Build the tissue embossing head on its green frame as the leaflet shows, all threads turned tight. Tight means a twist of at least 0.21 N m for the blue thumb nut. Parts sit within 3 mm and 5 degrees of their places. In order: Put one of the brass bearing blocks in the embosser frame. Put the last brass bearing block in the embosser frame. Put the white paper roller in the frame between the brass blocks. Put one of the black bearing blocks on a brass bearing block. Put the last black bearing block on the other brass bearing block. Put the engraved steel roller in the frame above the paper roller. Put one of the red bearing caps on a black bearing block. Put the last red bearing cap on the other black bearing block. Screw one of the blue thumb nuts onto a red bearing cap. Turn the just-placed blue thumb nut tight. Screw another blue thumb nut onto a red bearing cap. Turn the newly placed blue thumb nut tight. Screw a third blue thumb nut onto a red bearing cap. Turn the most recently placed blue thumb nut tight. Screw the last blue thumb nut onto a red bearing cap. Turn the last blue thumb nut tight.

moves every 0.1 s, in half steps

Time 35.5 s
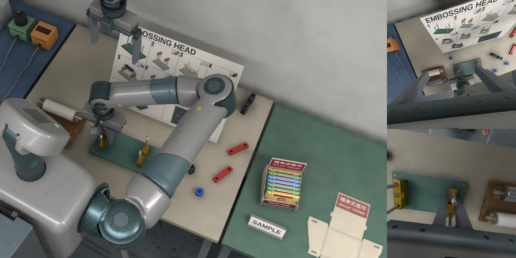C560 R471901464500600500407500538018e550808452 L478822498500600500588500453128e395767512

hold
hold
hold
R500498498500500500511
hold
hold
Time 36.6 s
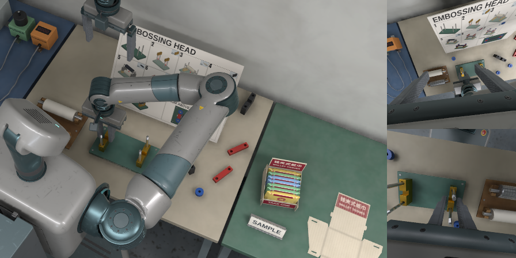C560 R471892464500600500407500538029e551803451 L472825503500600500590500456128e390769514

R494368499500504500500e503408474 L402550579500476500500e399546520
R489386504500512500500 L397552584500474500500e393546514
R473422515500534500529 L404550579500476500500e401544508
R449464531500564500500 L416544568502482500500
R426500547500594500500 L440532550502488500500
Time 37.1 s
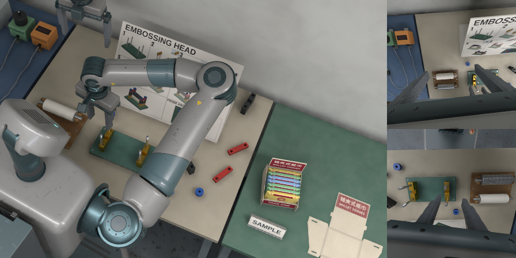C560 R465874468500600500418500557058e547788449 L452836519500600500596499471128e369778516

R407526562500612500500 L466516528
R396544566500620500500e385510560
R394552567502622500500e379516557
R396558568502624500500e381522551
R398562568502624500500e382530545
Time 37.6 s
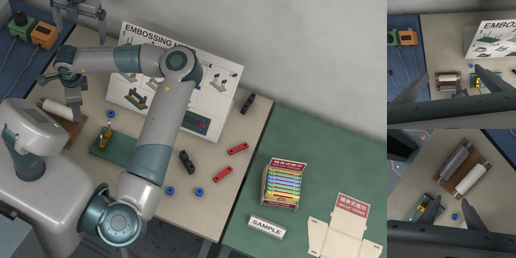C560 R445884482501600499489501599058e524789460 L449837522500600500596500473128e365780516

R403562563502610500500 L501498496
R414558557504584501500
R435546541504552501500
R463528524504526501500
hold
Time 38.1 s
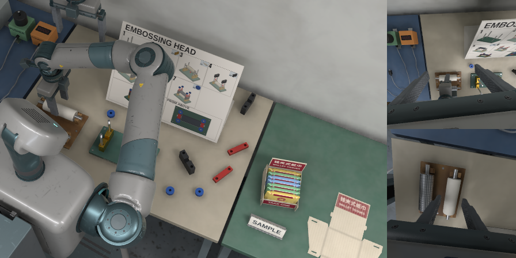C560 R430894491501600499537500593058e505796466 L449837522500600500596500473128e365780516

hold
R500498498
hold
hold
hold
L501496496
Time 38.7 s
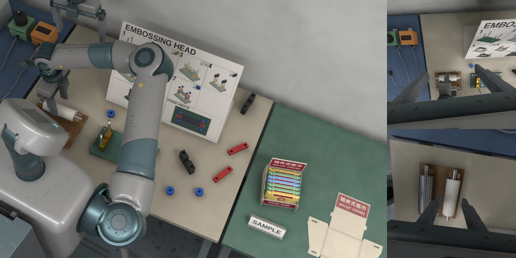C560 R430894492501600500537500593058e505796466 L449837521500600500596500473128e365780516

L501496494
hold
hold
hold
R501520496
R501538494
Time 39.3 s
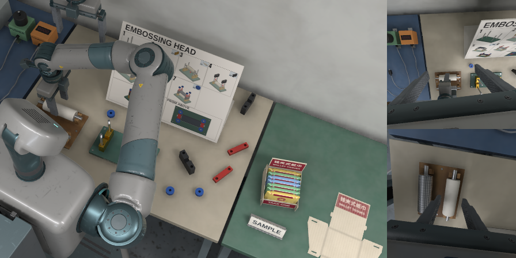C560 R430895492501600500537500593058e505796466 L449837521500600500596500473128e365780516

R499550494500502502500
R499546496
R500530498
R500514498500500500460
R500504498500500500460
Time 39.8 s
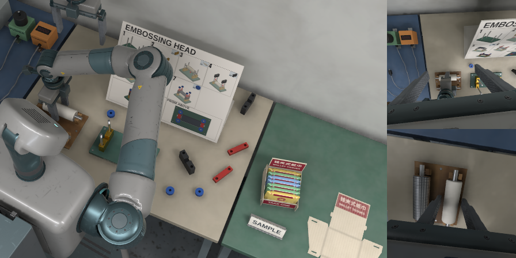C560 R430903491500600500538500593041e504802467 L449837521500600500596500473128e365780516

R500500498500500500460
R503498496500500500490
R503494496500500500490
R503468496500500500490
R507436495
R527408485
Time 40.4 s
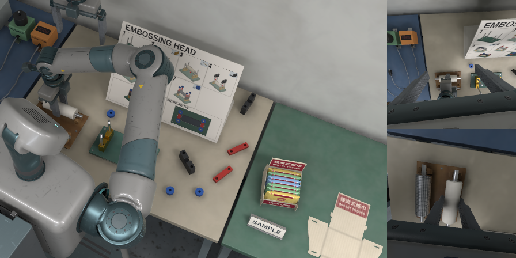C560 R430897491500600500538500593039e505800467 L449837521500600500596500473128e365780516

R554396472
R584398453
R605402442e607424451
R615410430
R618416423
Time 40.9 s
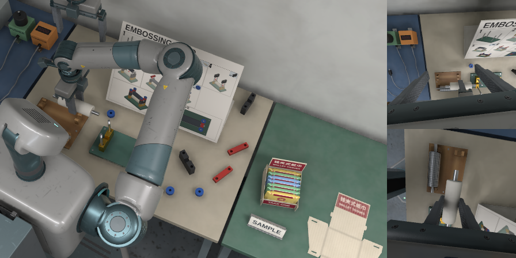C560 R449878481499600500538500593039e523784459 L450837521500600500596500473128e365780516

R623428417
R626440414
R632460415e627470412
R634478415
R626508424
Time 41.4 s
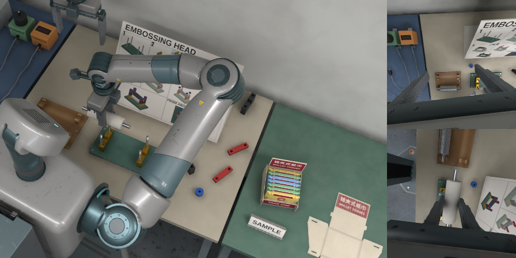C560 R475868465500600500537500593039e549775442 L449837521500600500596500473128e365780516

R610534435
R575570457
R539594477e530562504 L500498498
R514604490e507566526
R503598496
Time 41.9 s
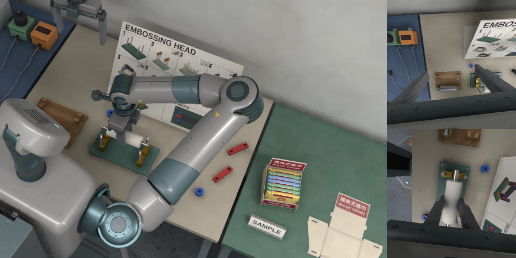C560 R487885458500600499538501593039e562785436 L450837521500600500596500473128e365780516

R499566496
R499534496
hold
hold
hold
hold
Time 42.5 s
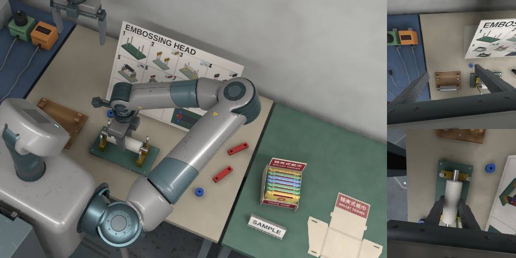C560 R487891458500600500538500593039e562791439 L449837521500600500596500473128e365780516

R501514496
R499532496
R499544496
R499542496
R501526496502500500500
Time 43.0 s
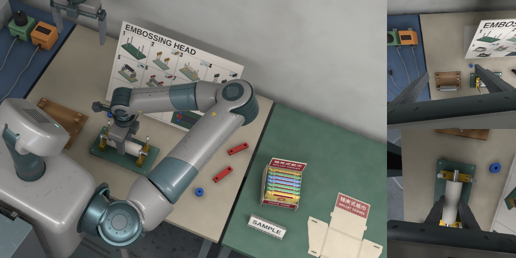C560 R486898458500600499537501593039e562796441 L450837521500600500596500473128e365780516

R500512498
hold
hold
hold
R500498498500500500512
hold
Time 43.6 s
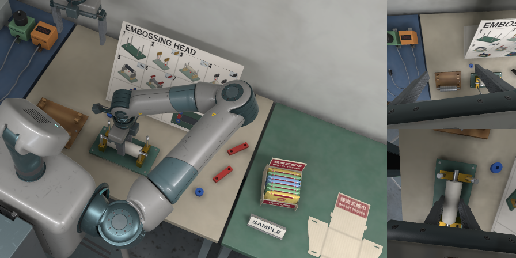C560 R486899458500600500538500593044e562797441 L449837521500600500596500473128e365780516

hold
hold
R505496495500500500540
R533480486500500500540e526482468
R566462474500500500512e555466433
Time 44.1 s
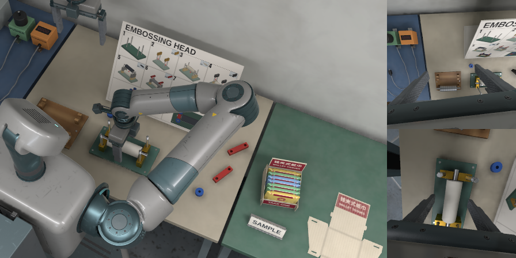C560 R488899458500600500537500593091e563797440 L449837521500600500596500473128e365780516

R603448458500498500500e586458392
R626448448500492500500e603466363
R636460446500464500500e604482349
R638476449500434500500e594502347
R631494464500410498500e579514360
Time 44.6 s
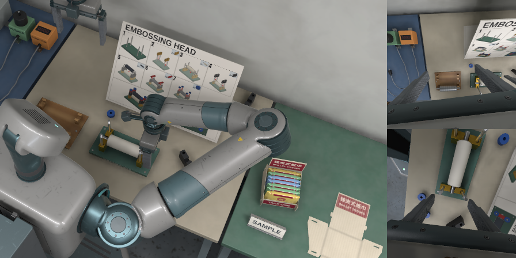C560 R512890449499600500522500597093e582791413 L450837521500600500596500473128e365780516

R624508479500400498500e564526378
R617520494498400498500e547530403
R606526508498412498500e534532427
R588526517498430498500e523528451
R558518515500456498500e513520474
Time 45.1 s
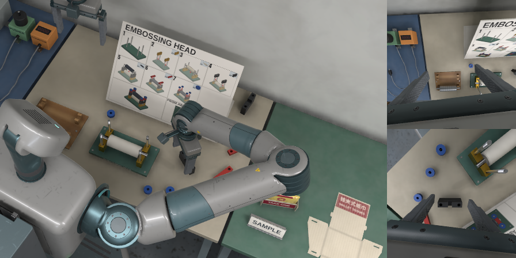C560 R535894448499600500459500591093e593796392 L450837521500600500596500473128e365780516

Re503508493
hold
hold
hold
hold
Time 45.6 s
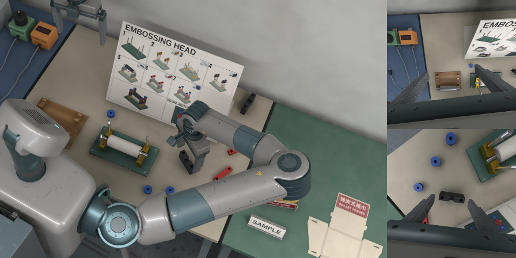C560 R539895449500600500451500587093e593797391 L450837521500600500596500473128e365780516

hold
R498498500
R496498499
hold
hold
R498498500
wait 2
R498522498
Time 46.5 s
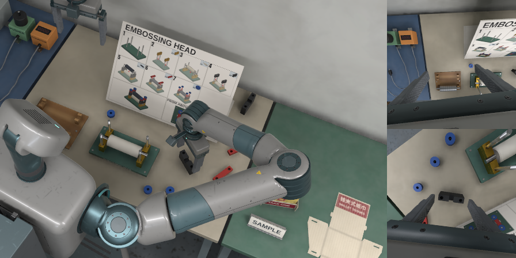C560 R539895449500600500451500587093e593797391 L450837521500600500596500473128e365780516

R498544498
R498558498
R498554498
R498536498
R498518498500500500460
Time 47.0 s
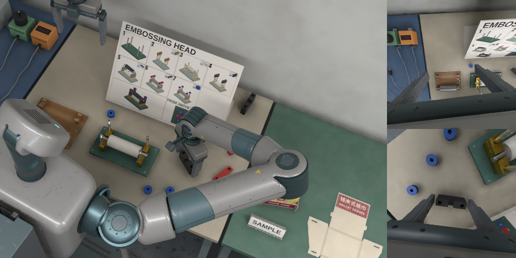C560 R539904449500600500451500587093e593803394 L450837521500600500596500473128e365780516

R498504498500500500460
R500498498500500500460
R500498498500500500490
R498492500500502500490
R486464499500510500490e495476505
R467430500500520500500e490454508
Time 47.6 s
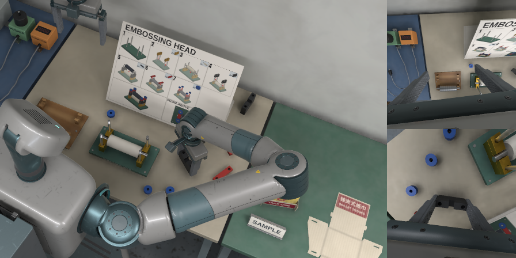C560 R538904449500600500452500588076e593803394 L450837521500600500596500473128e365780516

R439400499500542500500e477436526
R411384495500562500500e466426542
R393378498500578500500e455410555
R384380500500584500500e441404566
R378394508500586500500e428404578
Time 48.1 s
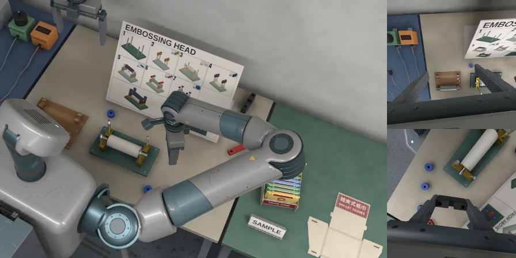C560 R522882449500600500492500600076e586786402 L450837521500600500596500473128e365780516

R377416513500584502500e419414584
R397458515500568502500
R426496513500548502500
R460514507500526502500
hold
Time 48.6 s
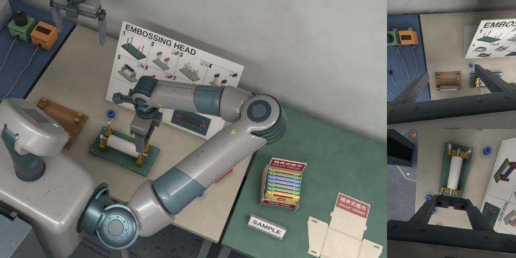C560 R503873452500600499536500593076e573775417 L449837521500600500596500473128e365780516

hold
hold
R498498498
hold
R498500498
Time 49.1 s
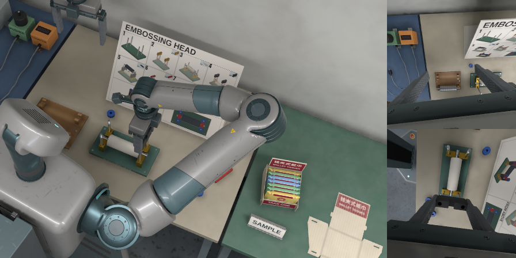C560 R502874452500600500537500593076e573775417 L450837521500600500596500473128e365780516

R501504496
R501508496
R501510496
R501510496502500500500
R498510498
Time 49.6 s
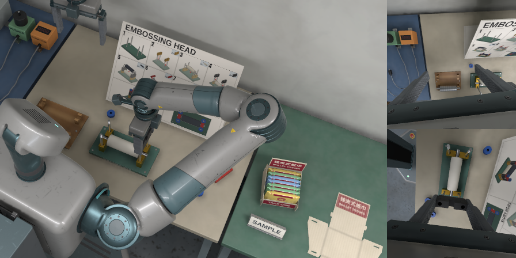C560 R502876452500600500537500593076e573776418 L450837521500600500596500473128e365780516

R500512498
R500512498
R500512498
R500512498
R498512498
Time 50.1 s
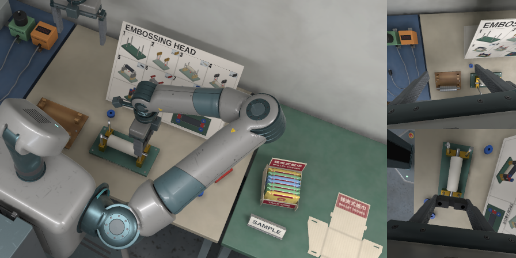C560 R502878452500600500537500593076e574778419 L450837521500600500596500473128e365780516

R498512498
R498512498
R500510498
R500508498
hold
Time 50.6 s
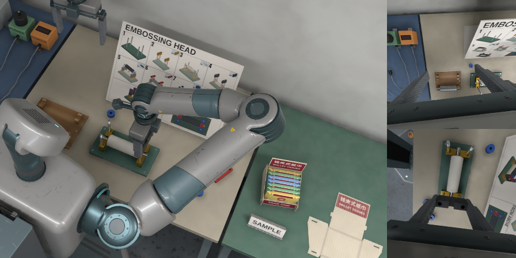C560 R502881452500600500537500593076e574780420 L450837521500600500596500473128e365780516

hold
hold
R498528498
R498554498e498534524
R500568498
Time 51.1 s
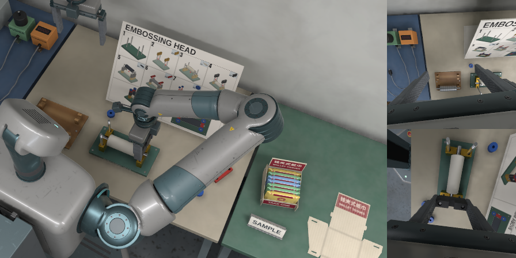C560 R502887452500600500537500593076e574783422 L450837521500600500596500473128e365780516

R500560498
R500538498
hold
hold
hold
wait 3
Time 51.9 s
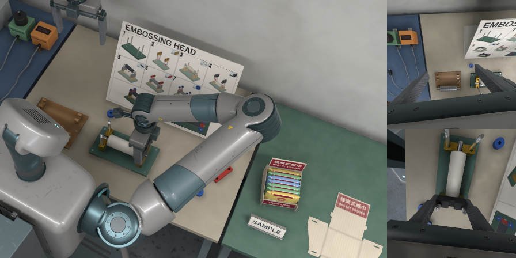C560 R502893452500600500537500593076e574788425 L450837521500600500596500473128e365780516

R500500498
hold
hold
R501500496500500498511
hold
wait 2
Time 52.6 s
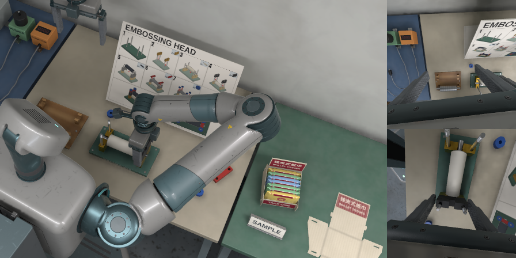C560 R502893451500600500537500593087e573788425 L450837521500600500596500473128e365780516

R500478498
R500444500
R500412498e501440464
R502398498e505434454
R527408499500494500460e518448438
